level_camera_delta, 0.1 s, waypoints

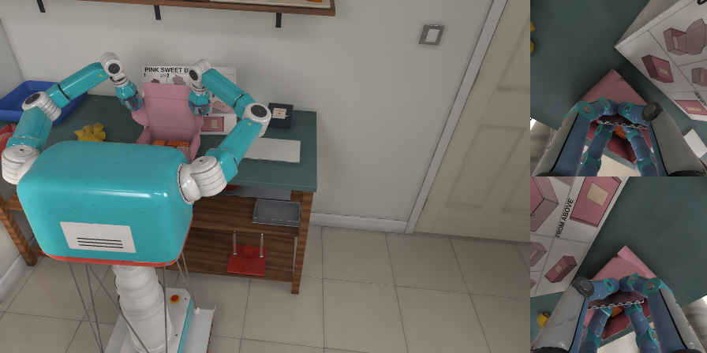R -247 803 1380, -13 96 25, -17 22 -96, 2, tips 0 -8 122, 10 0 122, 0 7 123, -8 0 123. L -512 799 1405, 18 96 22, 1 -23 97, 2, tips 0 7 122, 9 0 122, 0 -8 122, -9 0 122. Base. Camera 983, 2 63 77, 100 -3 0

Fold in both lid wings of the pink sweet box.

R494500496499510502498t500507496i488500493m500488493r512500493 L504500495499490498498t500491495i488500493m500512493r512500494 B501500500
